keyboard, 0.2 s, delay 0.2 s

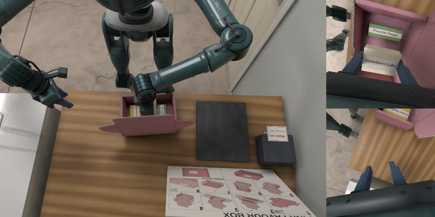R -358 700 273, 19 98 1, 56 -10 -83, 41. L -75 808 274, 0 100 0, 4 0 -100, 74. Base. Camera 920, -2 95 32, 100 3 0

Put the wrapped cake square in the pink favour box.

L> x3
